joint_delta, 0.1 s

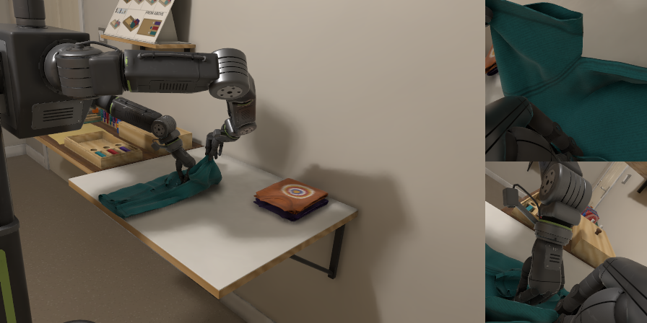R joints 96 37 -131 82 -13 36 94, 528 -119 924, -9 20 -98, 21 96 18, 0, tips 13 38 105, 19 44 106, 3 41 106, -10 38 102, -24 40 92. L joints 57 22 -88 81 58 -45 6, 502 -11 808, -6 9 -99, -52 85 11, 0, tips 12 -39 103, 19 -46 107, 4 -34 103, -10 -38 102, -24 -40 92. Torso joints 780. Base. Camera -318 -1037 1385, 69 63 -35, 69 -72 7

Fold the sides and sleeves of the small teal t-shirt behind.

R500500500500500501500500t506540472i496475486m501487492l500500500 L514493504499518487487500t507465475i497528486m501507496r500499500l500499500 B500500500
